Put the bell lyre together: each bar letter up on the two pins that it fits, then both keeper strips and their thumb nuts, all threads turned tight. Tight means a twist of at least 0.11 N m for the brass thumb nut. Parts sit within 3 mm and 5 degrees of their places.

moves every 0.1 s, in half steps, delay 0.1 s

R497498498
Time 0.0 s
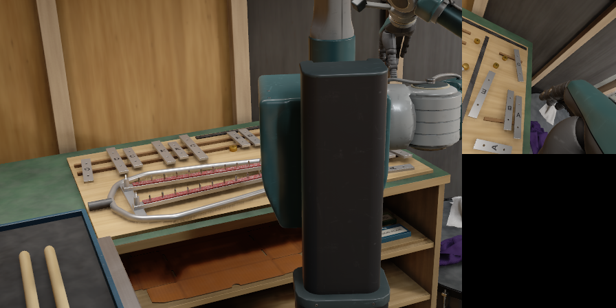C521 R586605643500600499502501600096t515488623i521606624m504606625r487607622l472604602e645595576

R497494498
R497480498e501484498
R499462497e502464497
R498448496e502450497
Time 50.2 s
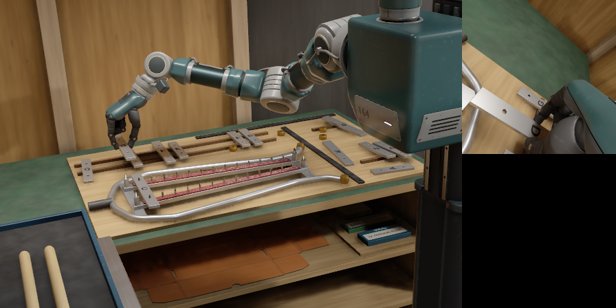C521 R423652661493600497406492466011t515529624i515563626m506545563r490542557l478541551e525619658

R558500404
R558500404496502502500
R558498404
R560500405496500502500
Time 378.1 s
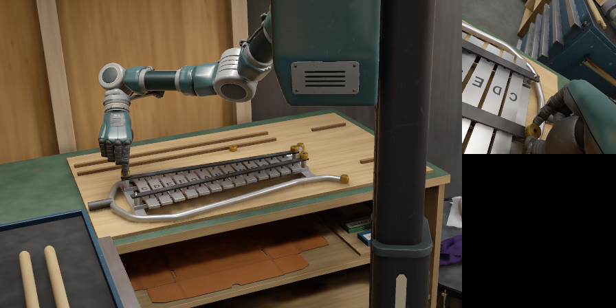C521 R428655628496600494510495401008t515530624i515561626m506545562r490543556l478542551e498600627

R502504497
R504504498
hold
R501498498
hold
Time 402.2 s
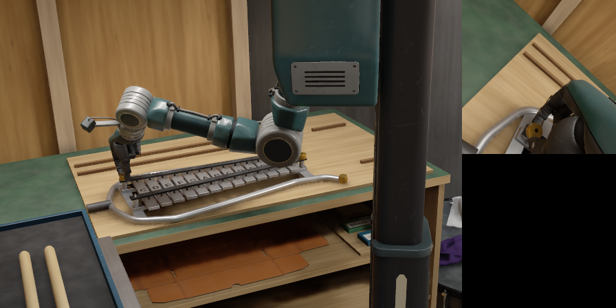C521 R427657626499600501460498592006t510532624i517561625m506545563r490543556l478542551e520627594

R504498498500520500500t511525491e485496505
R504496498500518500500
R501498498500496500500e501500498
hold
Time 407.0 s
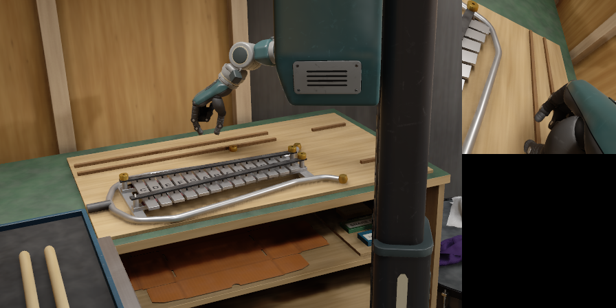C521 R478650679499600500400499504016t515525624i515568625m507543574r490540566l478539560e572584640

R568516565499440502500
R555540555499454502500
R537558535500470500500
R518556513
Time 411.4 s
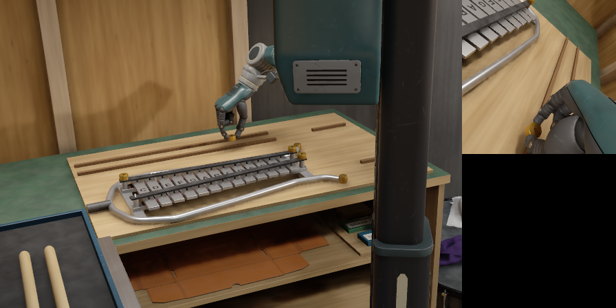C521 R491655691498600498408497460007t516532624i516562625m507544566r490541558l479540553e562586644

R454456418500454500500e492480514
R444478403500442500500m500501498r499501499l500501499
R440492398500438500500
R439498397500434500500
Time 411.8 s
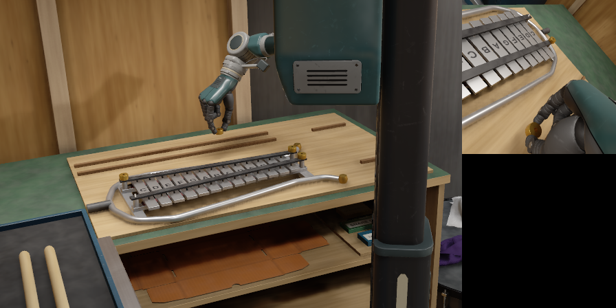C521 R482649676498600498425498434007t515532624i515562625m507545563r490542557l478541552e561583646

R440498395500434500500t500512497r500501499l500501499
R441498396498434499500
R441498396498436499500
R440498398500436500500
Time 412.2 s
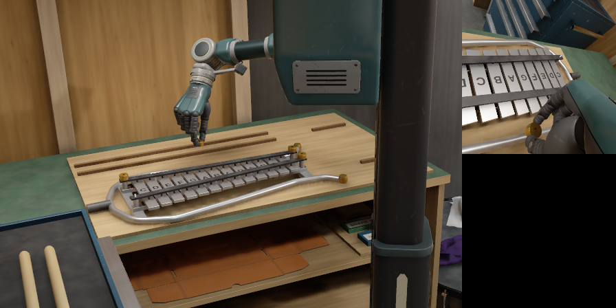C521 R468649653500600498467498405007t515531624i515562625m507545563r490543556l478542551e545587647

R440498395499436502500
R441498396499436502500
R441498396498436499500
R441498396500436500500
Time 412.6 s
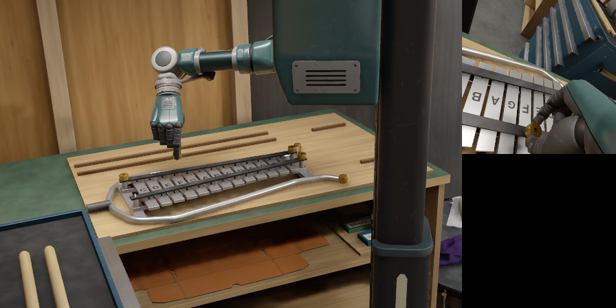C521 R457649635500600498507498400007t515531624i515562625m507545563r490543556l478542551e532592644

R440498395500436500500e395516461
R441498396500440500500e395496469
R444498400500450500500e402488468
R450502409500468500500e419496464
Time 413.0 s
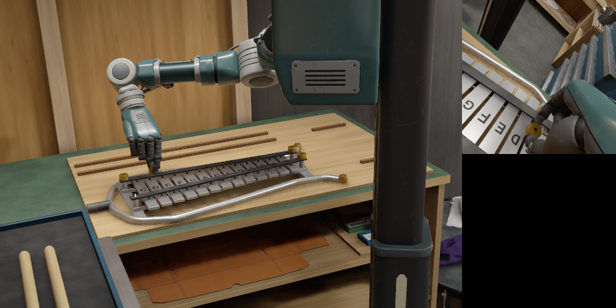C521 R445649615502600498548498412007t515531624i515562625m507545563r490543556l478542551e511596637

R461508425500482500500e437496469
R475516449e460496478
R486516473e478498486
R496510488
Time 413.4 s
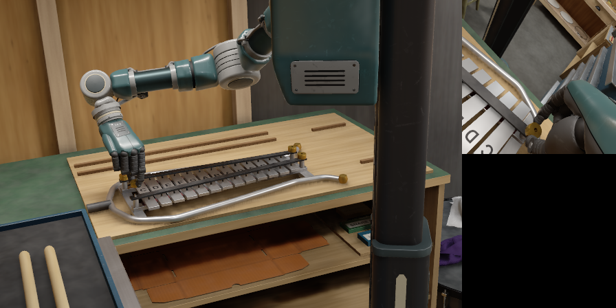C521 R437651602502600499558498419007t515531624i515562625m507545563r490543556l478542551e498594631

hold
hold
hold
hold
R504500498497500501500
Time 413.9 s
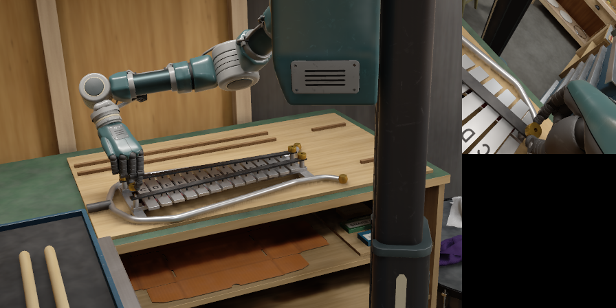C521 R437652601502600498558497419007t515531624i515562625m507545563r490543556l478542551e497595631

R505504496495500501500
R506506494495500501500
R503506495
R501504494
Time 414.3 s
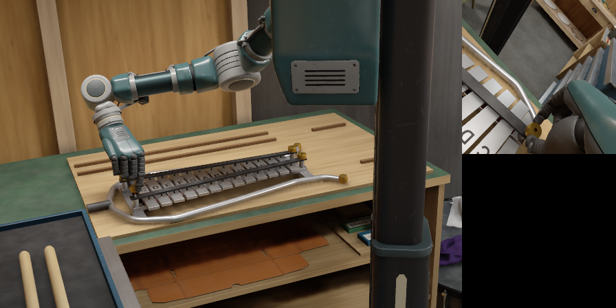C521 R438654600501600495558495419007t515531624i515562625m507545563r490543556l478542551e498596631

R501504494
hold
R502502497
R502504497
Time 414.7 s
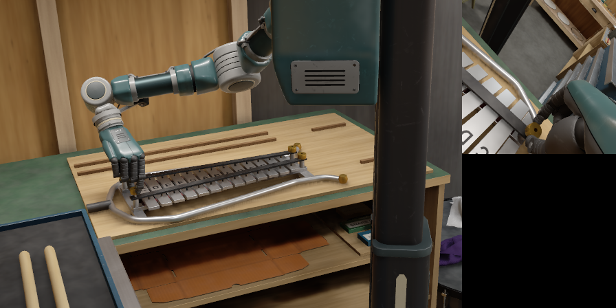C521 R437654600501600495558495419007t515531624i515562625m507545563r490543556l478542551e498596630

R502504497
R501504498
R501504498
hold
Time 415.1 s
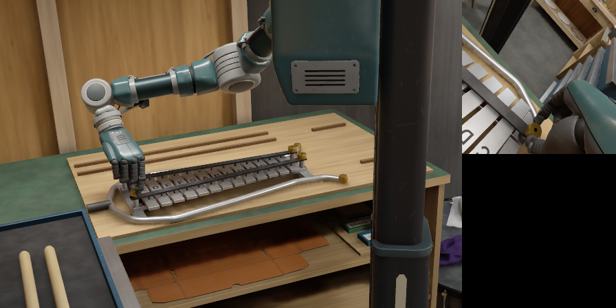C521 R437655600501600495558495419007t515532624i515562625m507545563r490543556l478542551e498596630

R503502499
R503504499
R501506498
R501498498
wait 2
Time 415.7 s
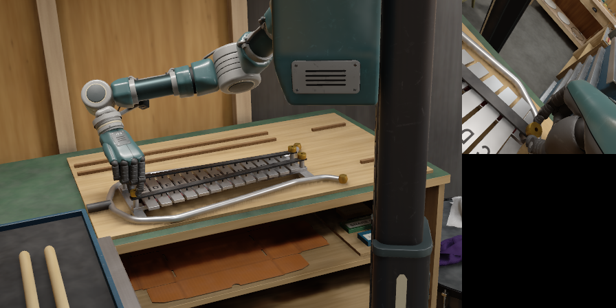C521 R437656600501600495558495419007t515532624i515562625m507545563r490543556l478542551e498596630

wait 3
R499498502503500499500t500507498i501492498
R495496504505500499500t500501500i500499500
R485494502504500500500t500499500i500501500
R475496499t500497500
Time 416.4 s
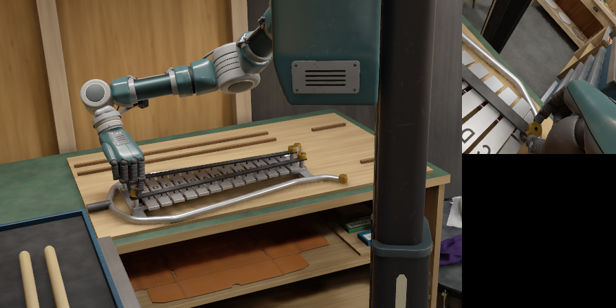C521 R437656600502600497558496419008t515533624i515565626m507545563r490543556l478542551e497596630

R470498503i500498499
R474498512
R484498523t500499500i501495499
R497498531
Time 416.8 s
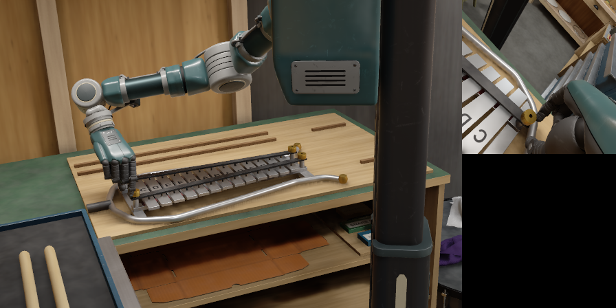C521 R432655601502600497558497419012t515530624i514569626m507545563r490543556l478542551e492595627

R515498530i501497499
R529498522
R536500506t500499500m500500502r500499502l500499501
R531498491i499502501m500499505r500498503
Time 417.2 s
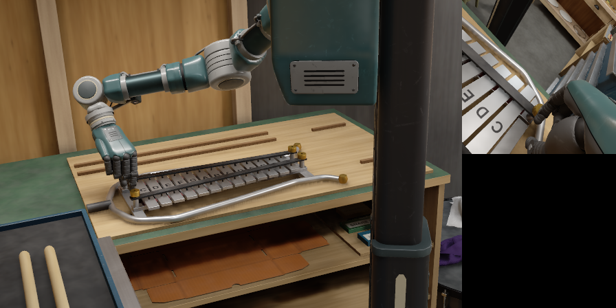C521 R434655608502600497558497419010t515529624i516564624m507545563r490543556l478542551e496594630

R524500477t500498501m500498507r500498506l501498505
R513498471i499504501m500498504
R502500466m499500502r500500503
R489500468i499507502m499501502r500500502l500500502
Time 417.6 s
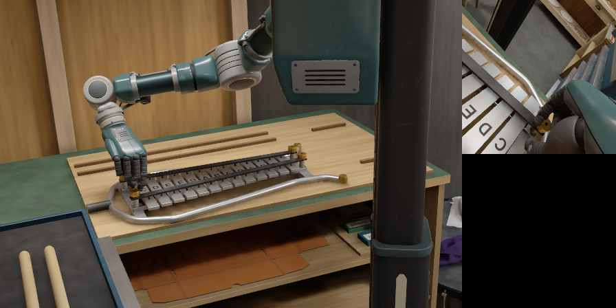C521 R438655605502600498558497419009t514528624i516561624m507543569r490540561l478540555e499595631

R476498474i498507501r500500501
R468498483m500500501
R468498499
R476500513i500498500
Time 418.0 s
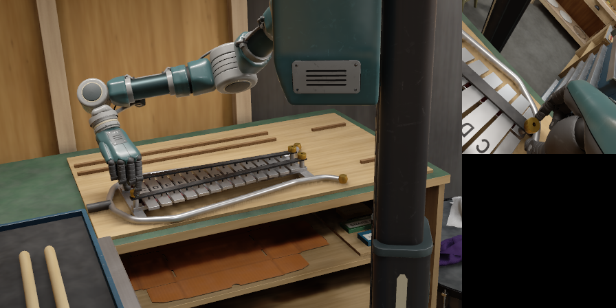C521 R435655600502600497558497419015t514527625i515570626m506544571r490540563l478540557e495596628

R487498525i500497500
R499498528i501497500
R514498527i501495499
R528500524i501495499
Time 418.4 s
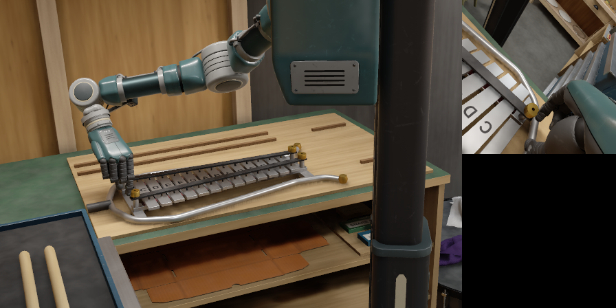C521 R430655604501600497558497419014t514527625i514569626m506543570r490540563l478540557e491594627

R541500513i501497499
R538498495
R527500479i500501500m500500501
R514500469i499502501m500500502r500500501l501500501
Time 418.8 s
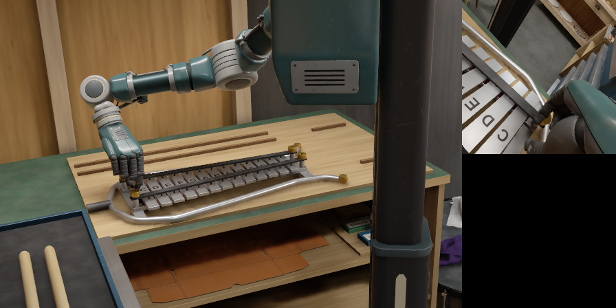C521 R437655607501600497558497419012t514527625i516564625m506543570r490540563l478540557e498595631

R501500468m500500502r500500502
R488498469i499504501l500500501
R477498476i499503501l500500501
R469498486i499500500m500500501
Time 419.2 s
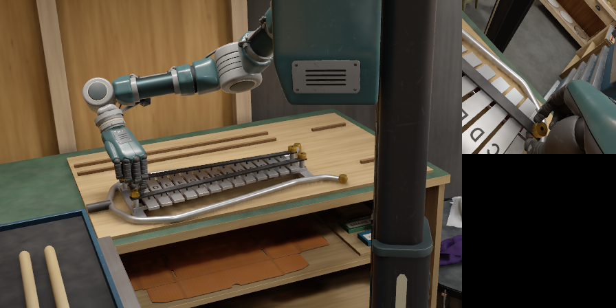C521 R438655602502600498558497419013t514527625i515567626m506543572r490540565l479540558e498596630

R469498500
R476500513i500497499
R487498525i500497499
R498498529i500497499
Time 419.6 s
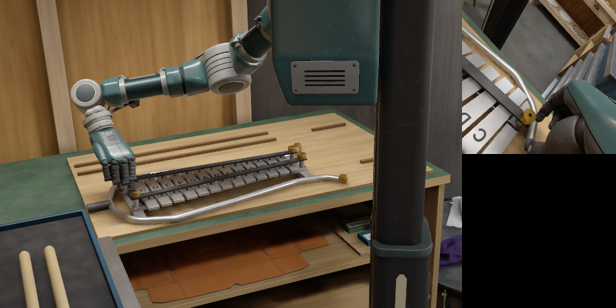C521 R431655601502600497558497419014t514527625i514568626m506543573r490540565l478540558e492595626

R514498527i501496499
R529500522
R539500510i500499500
R536498494
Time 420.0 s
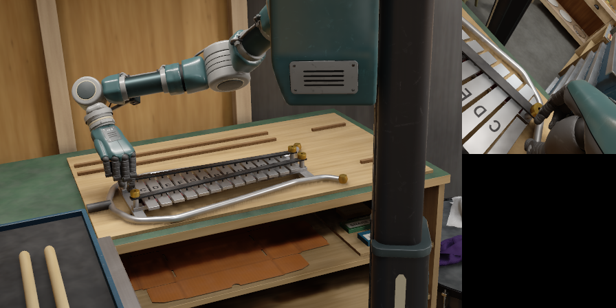C521 R434655607502600497558497419011t514527625i515564625m506543573r490540565l478540558e496595630

R525498478i500502501
R514500469e507502504
R499500467r500500501l500500501
R490500470i499504501
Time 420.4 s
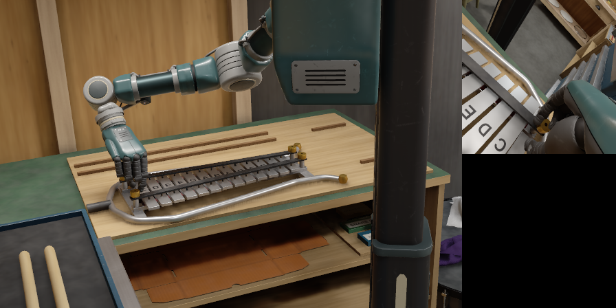C521 R438655605501600498558497419011t514527625i516562625m506543573r490540565l478540558e499595631

R477498476i498505501
R469498486i498502500
R468498499i499499499
R476498513i500497499
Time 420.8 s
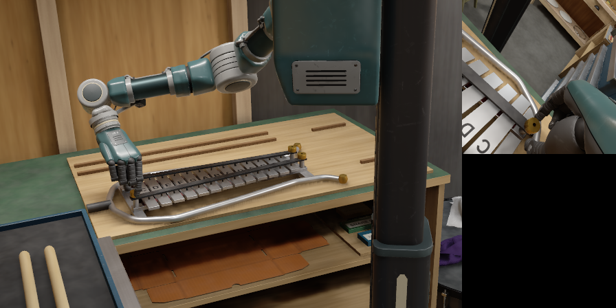C521 R435655600502600497558497419014t514527625i515570626m506543573r490540566l478540559e495596628

R487498525i500497499
R500498531
R514498527i500497500
R529500522i500497500
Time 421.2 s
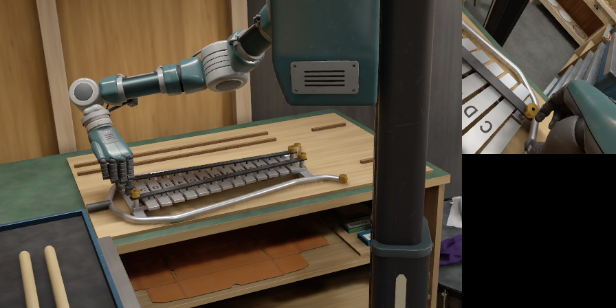C521 R430655605501600497558497419013t514527625i515567625m506543573r490540566l478540559e492594628

R539500510i500499500
R536500494
R525500478i500502500
R514500469
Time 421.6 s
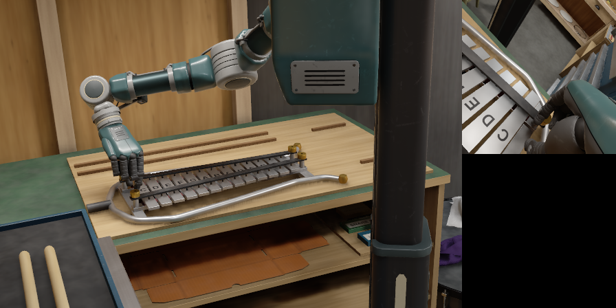C521 R437656607501600497558497419011t514527625i515564625m506543573r490540566l478540559e498595631

R501498468
R491498469i499505501
R487498478
Ri498502501
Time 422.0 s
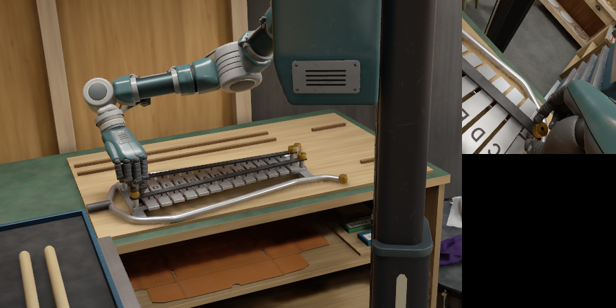C521 R438656602502600498558497419013t514527625i516566625m506543573r490540566l478540559e498596630

Ri499500500
Ri499498500
hold
Ri500497499
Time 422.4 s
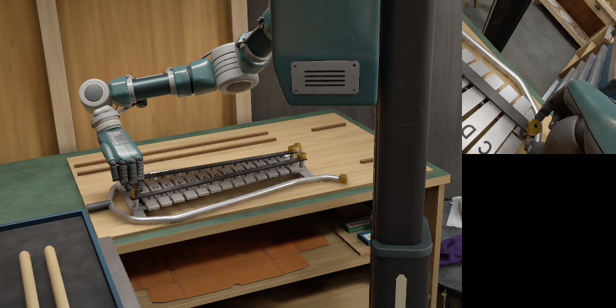C521 R437656601502600497558497419014t514527625i514569626m506543573r490541566l478540559e497596629

Ri500496499
hold
R503500499i501496499
Ri501495499
Ri501495499
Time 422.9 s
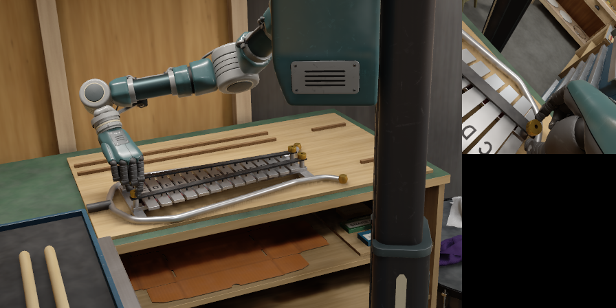C521 R437656601502600497558497419014t514527625i515568626m506543573r490540566l478540559e497596629

Ri501495499
Ri501494499
R496498500
R486498496
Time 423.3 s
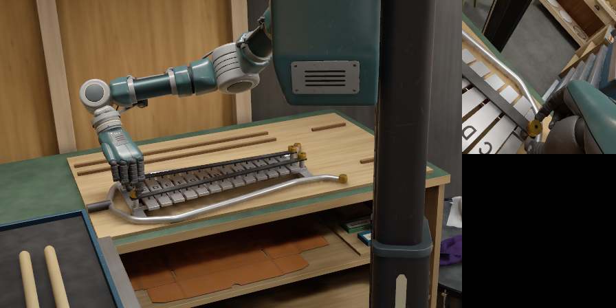C521 R437656601502600497558497419014t514527625i515568626m506543573r490540566l478540559e497596629

R475498499i501493499
R470498507i500492498
R476498520
R490498531i501491498
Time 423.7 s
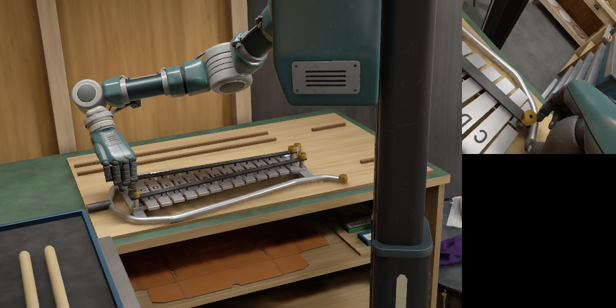C521 R432656601502600497558497419013t514527625i515568626m506543573r490541566l478540559e493595627

R508498533
R522498525i500498500m500500501
R530498512i500504501
R533498496i499505501
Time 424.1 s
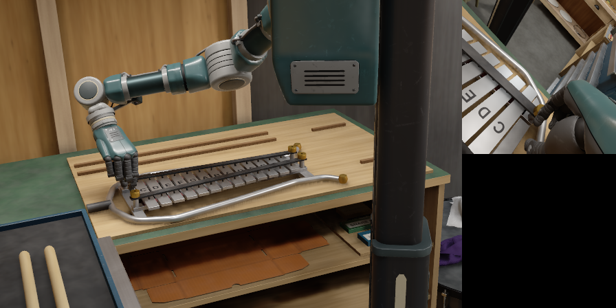C521 R433656608502600497558497419010t514527625i516561624m506543574r490541566l478540559e493594628

R528500484
R520500475
R509500470i499504501
R496498467
